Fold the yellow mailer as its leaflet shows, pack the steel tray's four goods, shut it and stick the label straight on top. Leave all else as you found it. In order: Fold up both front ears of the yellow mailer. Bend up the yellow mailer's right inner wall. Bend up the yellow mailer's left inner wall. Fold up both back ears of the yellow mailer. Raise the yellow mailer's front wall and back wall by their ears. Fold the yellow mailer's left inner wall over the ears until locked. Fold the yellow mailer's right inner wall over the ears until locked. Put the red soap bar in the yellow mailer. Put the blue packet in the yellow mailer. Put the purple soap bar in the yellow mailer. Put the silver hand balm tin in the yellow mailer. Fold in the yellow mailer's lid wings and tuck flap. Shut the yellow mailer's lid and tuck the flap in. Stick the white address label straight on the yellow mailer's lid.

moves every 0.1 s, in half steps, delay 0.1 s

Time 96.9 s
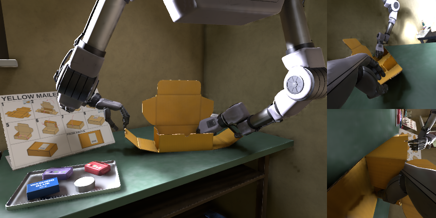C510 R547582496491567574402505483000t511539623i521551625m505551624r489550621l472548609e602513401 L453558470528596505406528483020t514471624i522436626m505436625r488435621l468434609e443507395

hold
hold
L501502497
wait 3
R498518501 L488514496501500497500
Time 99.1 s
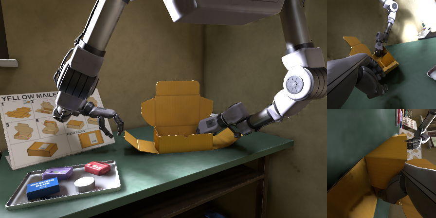C510 R547582496492567574402506484000t511538624i521550625m505551624r489550621l472548609e601513401 L447565469532595506407533483020t514471624i522436626m505436625r488435621l468434609e442506399

L504552501502500487500t501502501i500498500m500498500r500498500l500498500
L523552505503500480500t501503501i500497500m500497500r500497500
L539538507505500477500
L552522509506500475500t500501500l500499500
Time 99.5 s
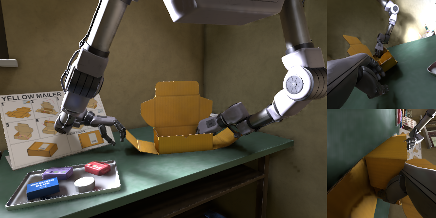C510 R547582496492567574401506484000t511538624i521550625m505550624r489550621l472548609e601513401 L451574469543590507411543484024t515473625i522433626m505434625r487433622l468432609e444506406

L558508509505500477500m500498501
R497516499505496502500 L556492508503500484500t500503500i500497500m500496501r500497500l499497500
L551480507502500489500t500501500i500499500m500498500r500499500l500499500
L549472508t500504500i500496500m500495500r500497500l499496500
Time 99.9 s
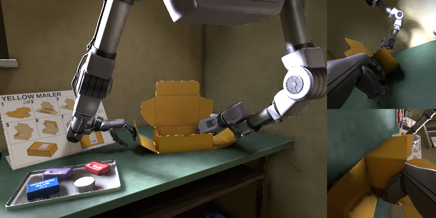C510 R547582496491567574402506483000t511538624i521550625m505550624r489550621l472548609e601513401 L463574472556582510419557485028t515475625i522431626m505431626r487431622l467431609e449508411

L549470508501500496500t500501500i500499500m500497500r500500501l500499500
L551472507t500504500i500497500m500493500r500497500l499496500
L552476509500500500500t500501500i500500499m500496500r500499500l500499500
L554480508t500504500i500497500m500492500r500496500l499497500
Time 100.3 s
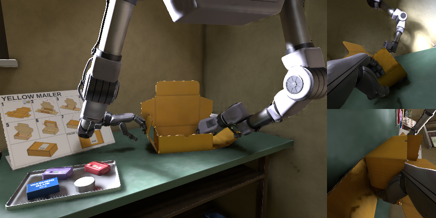C510 R547582496491567574402506483000t511538624i521550625m505550624r489550621l472548609e601513401 L474568474558581511420559486034t515477625i523429626m505428625r487429622l467428609e455512406

L558482509499500503500t500506500i501493500m500489500r499494500l499494500
L558486509496500512500t500506500m500488501
L556492510495500523500t500501500i500497500m500494501r500500499l500501500
L552500509496500525500t500498500r500502500l501503500
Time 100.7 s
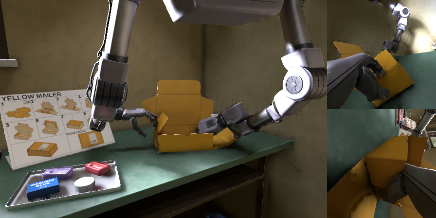C510 R546582496491566574402505483000t511538624i521550625m505550623r489549621l472547609e601513401 L484564476552585509417553485040t515483625i523430624m505426623r487424622l465422609e462514401

L553512511496500525500i501492502m500493503
L544520510495500523500i501489503m500492504
L525522504496500518500i501490502m500501501
R502516499 L511516502498500511500m500505500
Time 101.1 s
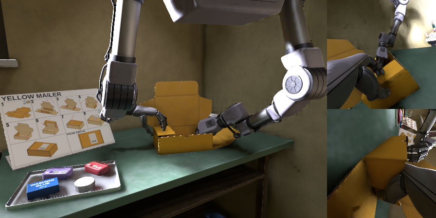C510 R546582496491566574401506484000t511538624i521550625m505550624r489550621l472548609e601513400 L493566478537593507409537483044t515481625i523424626m505419626r487425622l466425609e469516400

Lm500506499
Li500503500m500505499
Li500504500m500505499
Lm500506499
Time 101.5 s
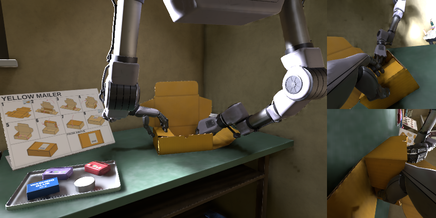C510 R546582496492566574401506484000t511538624i521550625m505550624r489550621l472548609e601513400 L494567478534594506408535483043t515480625i523423626m505423626r487425622l466425609e471516400

Li500502499m500506499
L499504498m500506499
Lm500506499
hold
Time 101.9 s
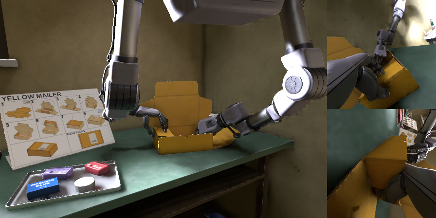C510 R546582496492566574401506484000t511538624i521550625m505550624r489550621l472548609e601513400 L494567478534594506408535483040t515481625i523426625m505425625r487425622l466425609e471516400

Lm500506499
hold
L497504499499500503500t500498500m500503500r500502500l500502500
L499506503501498510500t500499500m500501500r500504500l501503500
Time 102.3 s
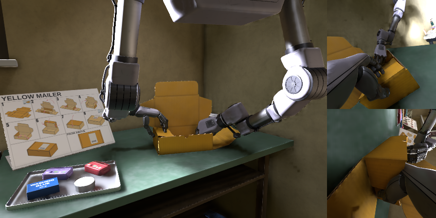C510 R546582496492566574401506484000t511538624i521550625m505550624r489550621l472548609e601513400 L494567478534594506408534483040t515481625i523426625m505426625r487425622l466425609e471516400

L499510504507498519500t500492498i500503500m500503499r500505500l501505500
L500514506512496528500m500503499
L498518507515496531500t500494499r500502500
L498518507521494529500t500496500i500502500m500503500r500502500l500501500
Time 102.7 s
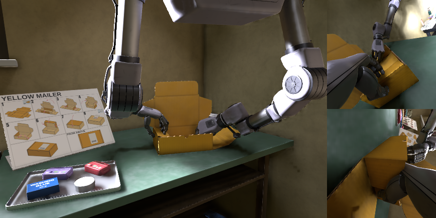C510 R546582496492566574401506484000t511538624i521550625m505550624r489550621l472548609e601513400 L493569480519597513404521483033t515475623i523427625m505427625r487430622l467430609e473517398

L498518505526494527500i500503500l500501500
L497518503530496523500t500497500i500504500m500502500r500502500l500502500
L496516501531496521500t500497500m500503500r500502500l501502500
L496516501533496520500
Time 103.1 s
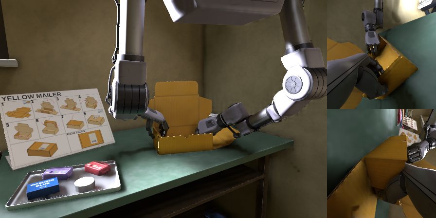C510 R546582496492566574401506484000t511538624i521550625m505550624r489550621l472548609e601513400 L492573482500595532402507482028t515472624i523427625m505429625r487432622l467432609e478517390

L498518501533496520500t500497499i500505499m500503499r500502500l501502500
L498518501533498520500t500497499i500505499r500503500l501503500
L497518499534498518500m500502500
L497518499534498518500t500498500i500505500
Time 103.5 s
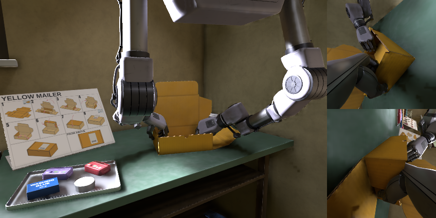C510 R546582496492566574401506484000t511538624i521550625m505550624r489550621l472548609e601513400 L491575483487583554402497480023t515468623i523429625m505432624r488435622l468435609e484517381

L497520499529498517500t500497499
L497516499522498513500t500496500i499507499m500502500
L499514498514496510500t500496499i499508498
L499512498509496507500t501495499i499509498m500503499
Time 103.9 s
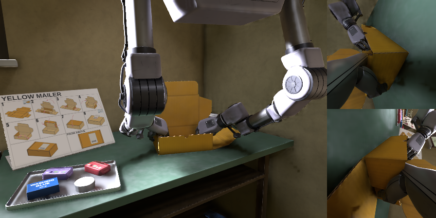C510 R546582496492566574401506484000t511538624i521550625m505550624r489550621l472548609e601513400 L490578484478570568403492477022t515467623i523428626m505432625r488436622l468436609e490515375

L499510498506496506500t501494498
L497508497t502493498i499508499
L493506498t502492497i499509498m500503499
L493506498t502491497i499510498
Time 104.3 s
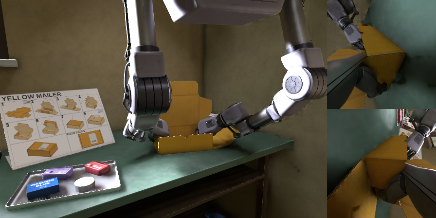C510 R546582496492566574401506484000t511538624i521550625m505550624r489550621l472548609e601513400 L490578484475566571404490475020t515466623i523429625m505433625r488436622l468436609e493515373

L495506498t501491497i499511498m500504499
Lt501491497m500505499
Lt502490497i499512498
Lt502489496i499513497m500505498
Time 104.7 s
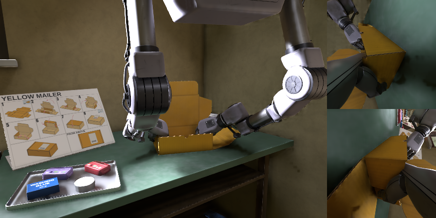C510 R546582496492566574401506484000t511538624i521550625m505550624r489550621l472548609e601513400 L490578484475566571404490475019t515465622i523429625m505433625r488436622l468436609e492515373

Lt502488496m500506498
Lt502487496i499514497
L493504498t503486495
L490504497t503485494i499514496m500506498
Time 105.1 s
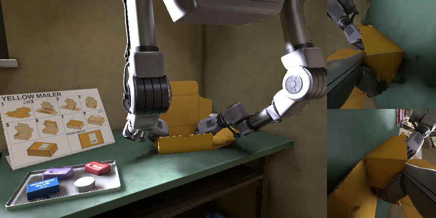C510 R546582496492566574401506484000t511538624i521550625m505550624r489550621l472548609e601513400 L490578484475566571404490475018t515464622i523429625m505433625r488436622l468436609e492515373

Lt503485494i499515496m500507498
Lt503485494i499517495m500508497
Lt503484494m500509497
Lt503484493i499518495
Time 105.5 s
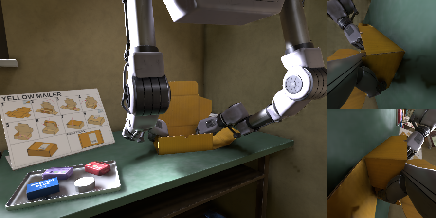C510 R546582496492566574401506484000t511538624i521550625m505550624r489550621l472548609e601513400 L490578484475566571404490475017t515463622i523429625m505432625r488436622l468436609e492515373

Lt503483493
Lt504482492i498519495
Lt504481491m500510496
Lt504480491i498520494
L495504498t504479491m500509497
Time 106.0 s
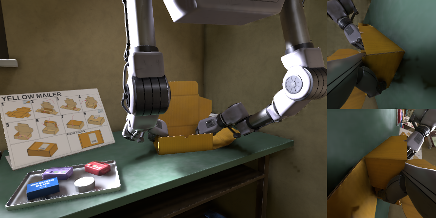C510 R546582496492566574401506484000t511538624i521550625m505550624r489550621l472548609e601513400 L490578484475566571404490475016t515462621i523429625m505432625r488436622l468436609e492515373

L499510498t504485494i499517496m500508498
L504516499t503491497i499513497m500506498
L508522499t503495498i499510498m500504499
L510524499t502496499i499507499
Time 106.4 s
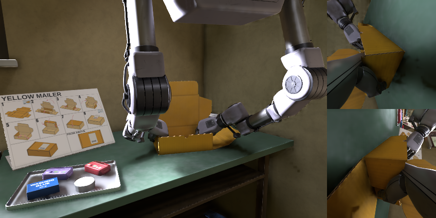C510 R546582496492566574401506484000t511538624i521550625m505550624r489550621l472548609e601513400 L490579484474566571404490475017t515464622i522431625m505434624r488436622l468436609e492515373

L506516498t501496499i500506499m500501500
L504508499t501497499i500505499
L501500497t501497499i500504499m500500501
L499496498t501498499
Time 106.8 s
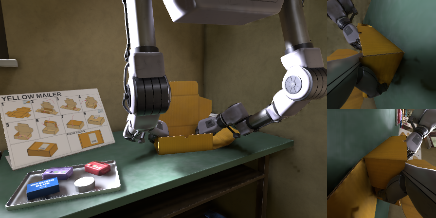C510 R546582496491566574401505484000t511538624i521550625m505550624r489550621l472548609e601513400 L491580484475567570404490476020t515467623i522431625m505434624r488436622l468436609e492515374

L499496498t500499500m500501500
Lt499501500i500504499m500501499
Lt499500500i500505499
Lt500499500
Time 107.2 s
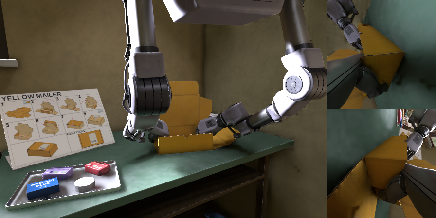C510 R546582496492566574401506484000t511538624i521550625m505550624r489550621l472548609e601513400 L490579484475566571404490475022t515468623i523429625m505432625r488436622l468436609e492515374

L499500498t501495499i499507499m500502499
Lt502483494i499514497m500506498
Lt503478491i499517495m500508497
hold
Lt502479492i499517496m500508498
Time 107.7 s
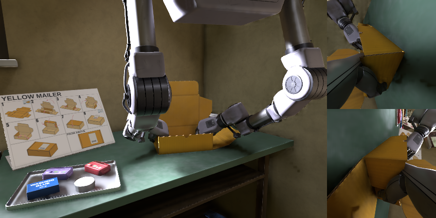C510 R546582496491566574401506484000t511538624i521550625m505550624r489550621l472548609e601513400 L490579484475566570404490475016t515465622i522432625m505435624r488436622l468436609e492515373

Li499516496r500502500l500501500
Lt503478492m500508498l500502500
Lt503478491i499516495r500502500
hold
hold
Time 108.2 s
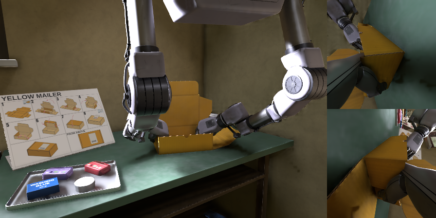C510 R546582496491566574401506484000t511538624i521550625m505550624r489550621l472548609e601513400 L490579484474566570404490475015t515464622i522433625m505436625r488438622l469437609e492515373

hold
hold
L502500499
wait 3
L496500499
L491500499
Lt503477491i499517495m500510497r500501500l500501500
L493500498t503474488i498520494m500511496r500505498l500502500
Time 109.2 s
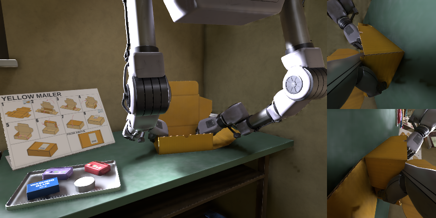C510 R546582496492566574401506484000t511538624i521550625m505550624r489550621l472548609e601513401 L490579483475567570404490475014t515463622i522433625m505435625r488438622l469437609e492515373

Lt504471486i498522493m500513495r500506498
Lt505468483i498524491m500514494r501507498
Lr500505498
Lt505467483i498525491m500515494r500505498l500502500
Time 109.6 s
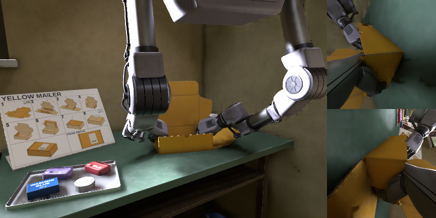C510 R546582496492566574401506484000t511538624i521550625m505550624r489550621l472548609e601513400 L490579483474567570404489475012t515462622i522434625m505436625r488440622l469439609e492515373

Lr500506498
hold
hold
L498506501t505470484i498522491m500513494r500505498
L504512501t504477490i499518494m500511496r500504499
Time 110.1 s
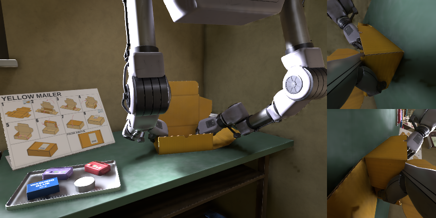C510 R546582496492566574401506484000t511538624i521550625m505550624r489550621l472548609e601513400 L490579483474567570404489475012t515462623i522434626m505437625r488440622l469441609e492515373

L509516501t503484494i499513496m500508497r500502499
L511520502t502488496i499510497m500506498r500501500
L509514501t502489496i499508498m500503499r500501500
L504506501t502490497i499506499
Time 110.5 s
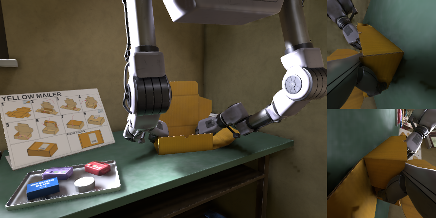C510 R546582496491566574401505484000t511538624i521550625m505550624r489550621l472548609e601512401 L490580484475567570404490475013t514465623i522436625m505439624r488441621l469441609e493515374

L502500499t502491498i500505499m500502500
L502496499t501492498m500502500
L502496499t501493498
Li500505498m500502499
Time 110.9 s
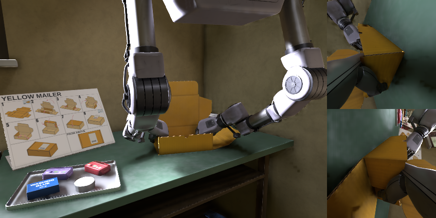C510 R546582496491566574401506484000t511538624i521550625m505550624r489550621l472548609e601513401 L490579484476567570403490476014t515466624i522435626m505438625r488441621l469441609e492515374

Lt500494498
Li500505499
Lt500491497i499507498m500503499
Lt502478492i499513496m500507498r500502499
Lt504465483i498521492m500511496r500504499
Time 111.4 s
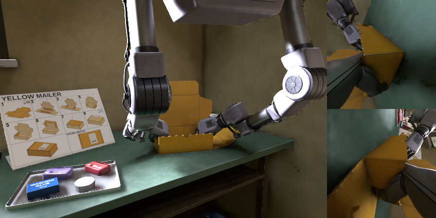C510 R546582496491566574401505484000t511538624i521550625m505550624r489550621l472548609e601513401 L491579484475566570404490476015t515466624i522435625m505438625r488441621l469441609e492515374

Lt505462480i498522491m500511495r500505498
L502500499i498521492m500511495l500501500
hold
hold
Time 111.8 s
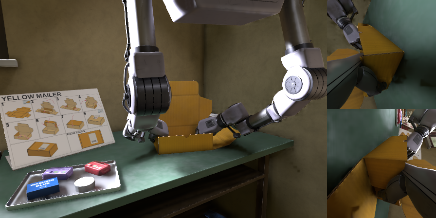C510 R546582496491566574401505484000t511538624i521550625m505550624r489550621l472548609e601513401 L490579484474567570404489475009t514464623i522439625m505440624r488442621l470441609e492515374

hold
hold
L504504501t504470486i499516494m500508497r500503499
L504510501t503477491i499512496m500506498r500502499
L504514501t502483494i499508497m500504498r500501500
